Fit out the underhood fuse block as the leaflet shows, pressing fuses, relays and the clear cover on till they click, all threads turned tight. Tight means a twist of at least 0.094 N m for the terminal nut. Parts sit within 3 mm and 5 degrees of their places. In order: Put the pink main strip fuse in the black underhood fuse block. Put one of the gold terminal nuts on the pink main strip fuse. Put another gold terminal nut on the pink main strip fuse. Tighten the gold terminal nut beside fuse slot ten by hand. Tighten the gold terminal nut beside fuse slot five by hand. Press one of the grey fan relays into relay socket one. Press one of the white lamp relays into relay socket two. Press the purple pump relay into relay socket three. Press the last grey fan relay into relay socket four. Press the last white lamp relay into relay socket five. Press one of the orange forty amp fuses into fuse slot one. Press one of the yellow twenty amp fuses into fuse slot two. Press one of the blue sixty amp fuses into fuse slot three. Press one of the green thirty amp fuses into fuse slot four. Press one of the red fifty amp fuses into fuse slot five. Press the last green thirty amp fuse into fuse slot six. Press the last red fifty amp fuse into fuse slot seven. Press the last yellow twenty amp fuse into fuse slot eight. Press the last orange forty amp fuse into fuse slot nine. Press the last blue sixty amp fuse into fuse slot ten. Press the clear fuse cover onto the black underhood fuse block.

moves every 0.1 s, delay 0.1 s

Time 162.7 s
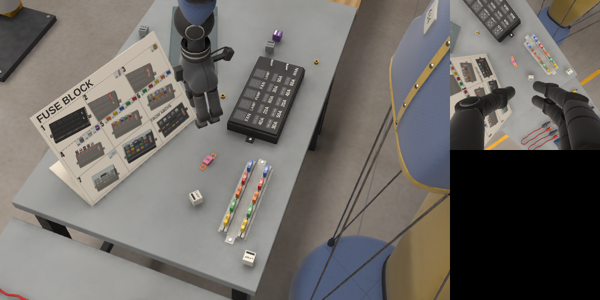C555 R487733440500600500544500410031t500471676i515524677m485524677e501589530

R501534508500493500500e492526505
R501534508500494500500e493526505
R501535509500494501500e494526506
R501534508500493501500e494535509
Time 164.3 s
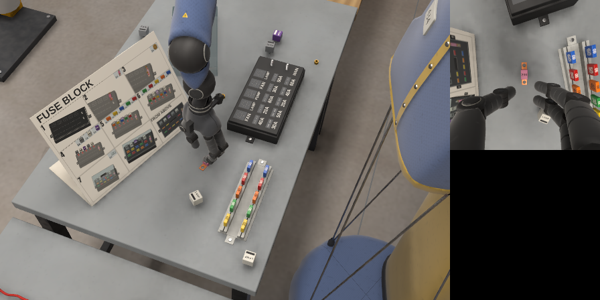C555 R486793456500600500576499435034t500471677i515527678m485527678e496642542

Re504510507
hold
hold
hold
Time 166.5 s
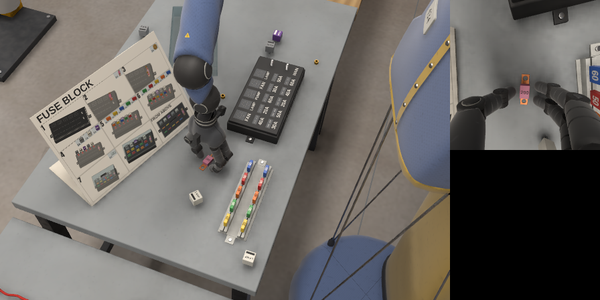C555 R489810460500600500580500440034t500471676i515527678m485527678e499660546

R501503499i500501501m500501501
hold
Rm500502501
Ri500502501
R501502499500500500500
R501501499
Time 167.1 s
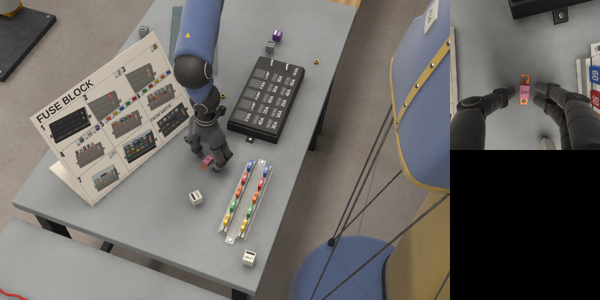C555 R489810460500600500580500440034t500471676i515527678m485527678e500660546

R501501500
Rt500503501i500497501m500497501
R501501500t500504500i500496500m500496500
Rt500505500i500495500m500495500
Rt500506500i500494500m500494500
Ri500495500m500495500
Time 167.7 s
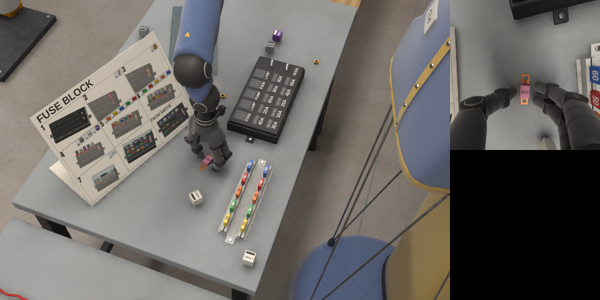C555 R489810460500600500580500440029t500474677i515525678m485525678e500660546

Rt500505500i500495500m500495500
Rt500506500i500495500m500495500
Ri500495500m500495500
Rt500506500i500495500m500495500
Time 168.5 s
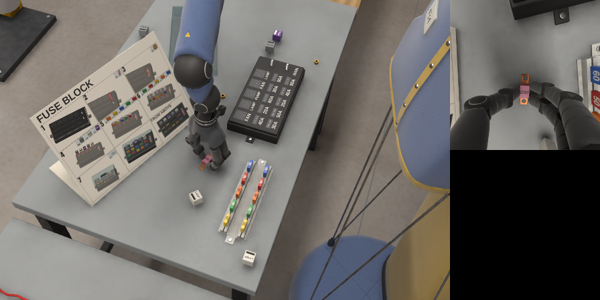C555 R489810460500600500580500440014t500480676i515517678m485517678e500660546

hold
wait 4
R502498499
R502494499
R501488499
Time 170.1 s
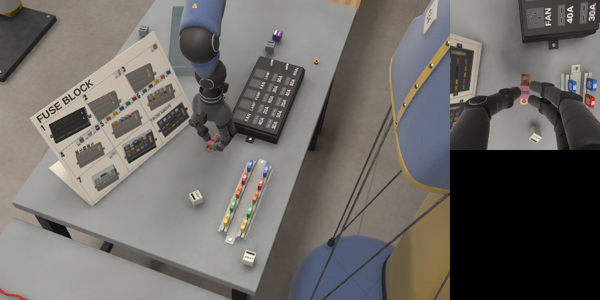C555 R494794468500600500588500453013t500481676i515517678m485517678e504647556

R532493546500471499500
R533496548500470500500e536487544
R534498549501469500500
R533497549501469499500
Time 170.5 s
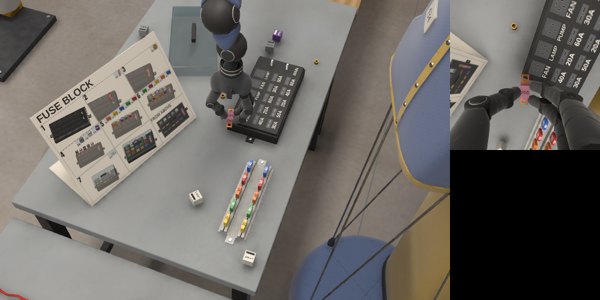C555 R507791488500600500600500495013t500481676i515517678m485517678e518640574

R533497548501469499500
R534497548501469500500e555493543
R535497549501469499500e559492541
R534497548501469499500e563494539
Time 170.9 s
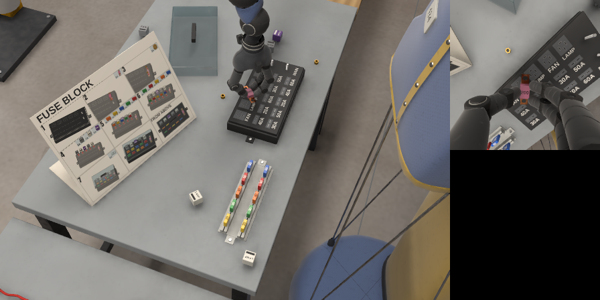C555 R522790510500600500591500542013t500481676i515517678m485517678e540637593

R532497547501470499500e567497536
R531498544501472500500e569499532
R529501540500474500500e570505528
R523502534500478499500
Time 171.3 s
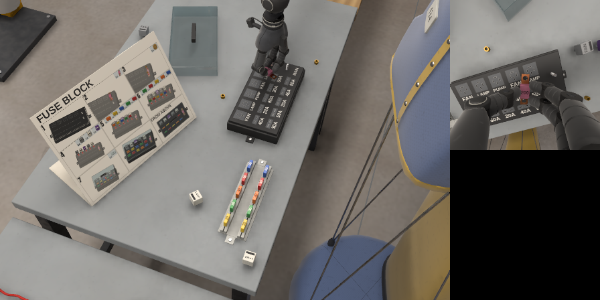C555 R536789531500600500563500578013t500481676i515517678m485517678e569636610

R519503526501482499500e558519516
R513503517501488500500e547521512
R509503510501493500500e528513506
R503500503e512506502
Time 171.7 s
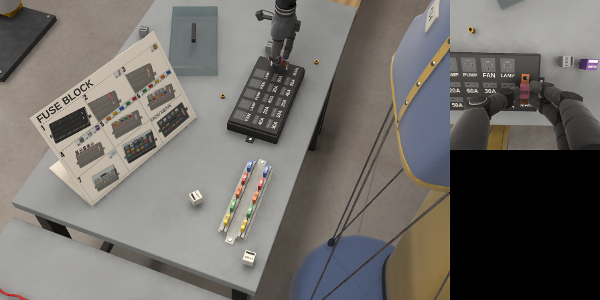C555 R545791544500600500539500592013t500481676i515517678m485517678e593641617

R501499500e505501502
Re503500500
hold
hold
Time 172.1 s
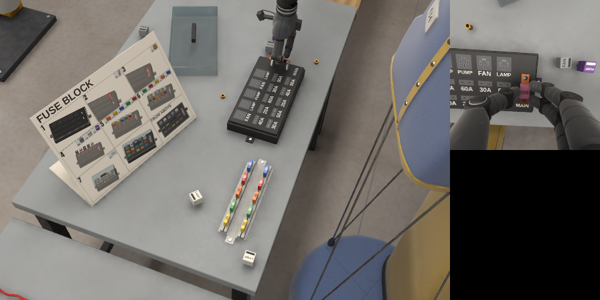C555 R545791545500600500536500593013t500481676i515517678m485517678e595643618

hold
hold
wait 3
R501499497
R501499496500501500500e504504501
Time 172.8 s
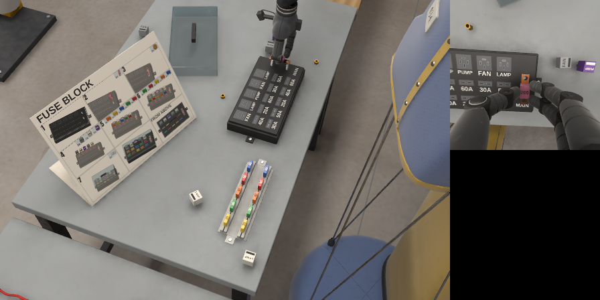C555 R545791545500600500536500593013t500481676i515517678m485517678e595643618

R501500496e508506501
R501501498e507506502
R501503499e506506502
R500505499
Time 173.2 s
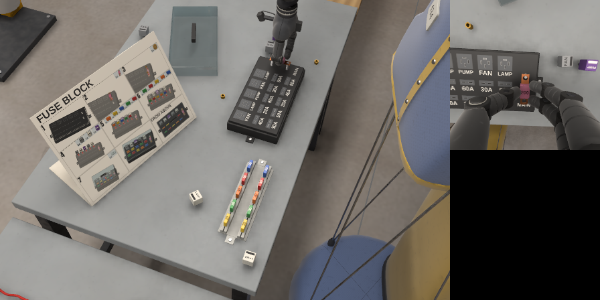C555 R546792545500600500537500593013t500481676i515517678m485517678e595644618

R501506498
R501506498e504507501
R501503499e506506501
hold
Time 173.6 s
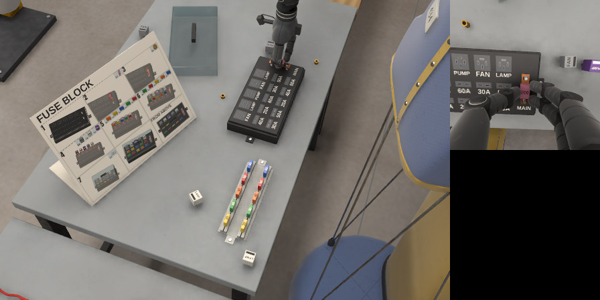C555 R545795545500600500537500593013t500481676i515517678m485517678e595647618

hold
hold
R501503498
R501507498e503506501
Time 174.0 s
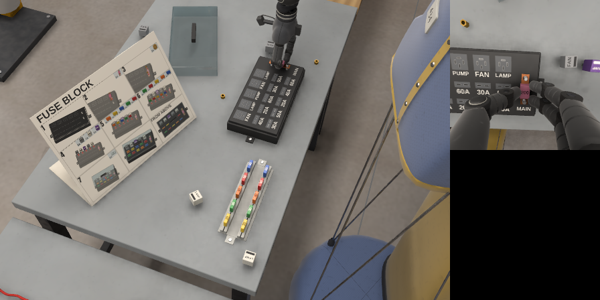C555 R545795545500600500537500593013t500481676i515517678m485517678e595648618

R501507499e506507502
R501505499e506507501
R500502498e504504501
Rt500512495i500489496m500488495e502500501
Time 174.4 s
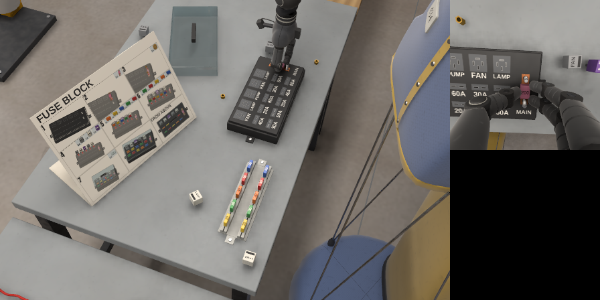C555 R546798545500600500537500593013t500482676i515517678m485517678e596650617

hold
hold
Rt500509497i500492497m500491497
R501500499t500503499i500497499m500497499e507505501
Rt500499500i500501500m500501500
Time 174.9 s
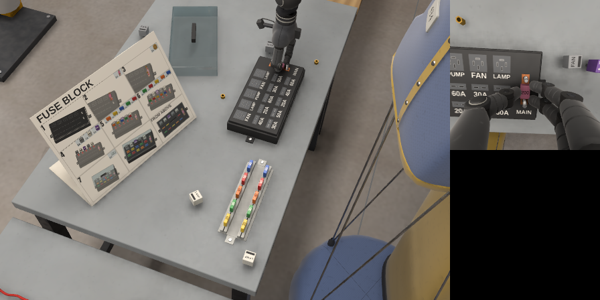C555 R546798545500600500537500593013t500482676i515518678m485517678e596650617

R501500499500500500500t500498500i500502500m500502500
R500499498t500497500i500503500m500503500
R500498498t500496500i500504500m500504500
R501494499t500493500i500506500m500507500
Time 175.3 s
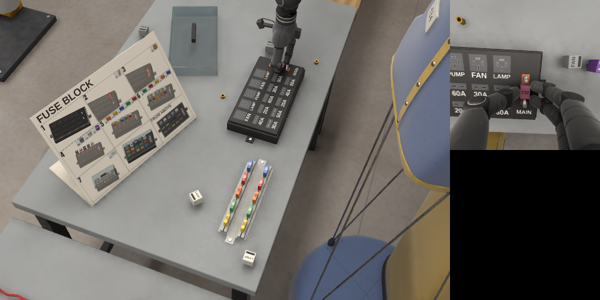C555 R545798544500600500537500593018t500479676i515520678m485520678e597651617

R501488499m500505500
R501481499t500497500
R501477499t500499501
R501480499
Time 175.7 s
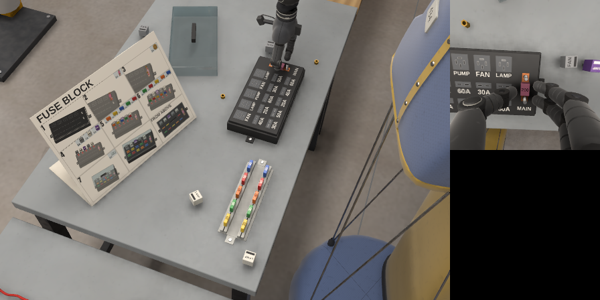C555 R545794545500600500537500593030t500473676i515525678m485525678e599650618

R501486498
R501493498
R500497499
hold
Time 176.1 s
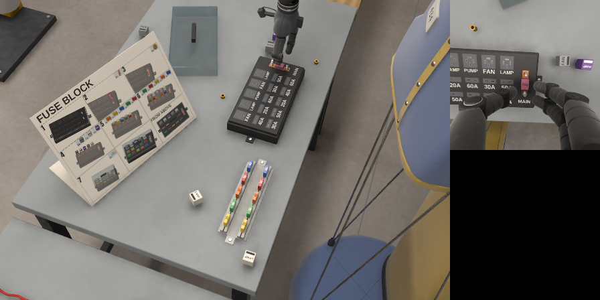C555 R546788544500600500537500593030t500473677i515526678m485526678e602649619

hold
hold
Rt500491503i500509503m500509503
Rt500472506i500529506m500529506
Rt500452504i500551503m500551503
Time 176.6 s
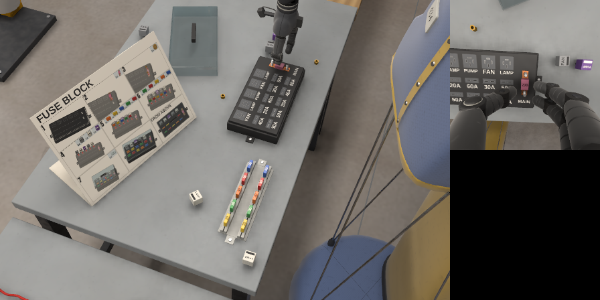C555 R546788545500600500537500593033t500471677i515527678m485527678e602649619

Rt500446497i500552498m500552498
Rt500464495i500534495m500534495
Rt500482495i500519495m500519495
Rt500491497
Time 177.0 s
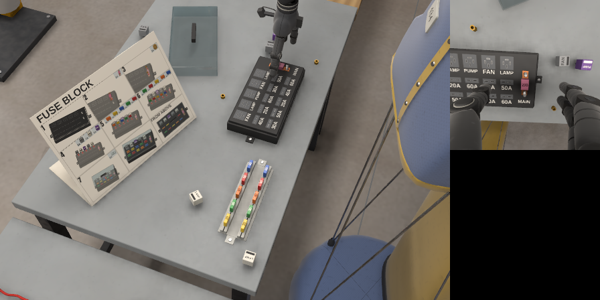C555 R545788545500600500537500593144t500415679i515582681m485582681e602649619

hold
Rt500502499i500497499m500497499
R503499500500504500500t500513500i500488500m500488500
R506499501500509500500i500488500
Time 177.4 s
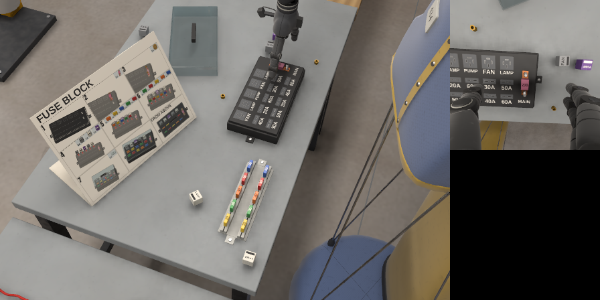C555 R546788545500600500537500593152t500408677i515589678m485589678e602649619

R511500503500515500500t500511500i500489500m500489500
R516500505500522500500t500508500i500489500m500489500
R522501507500530501500t500507500i500489500m500489500
R526502508500537501500t500506500i500489500m500489500
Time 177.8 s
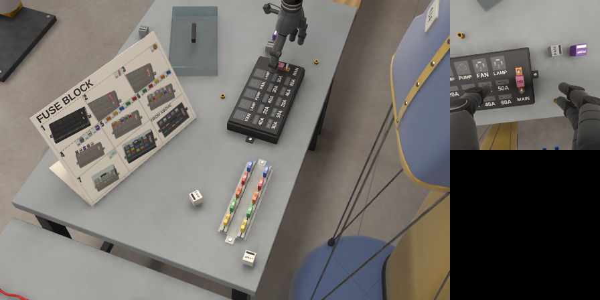C555 R550788546501600500557500582127t500423677i515573678m485574678e608649619

R529502510500541500500t500506500i500489500m500489500
R529502511500543500500t500507500i500489500m500489500
R529504511500543500500t500508500i500489500m500489500
R528506510500541500500t500509500i500489500m500489500
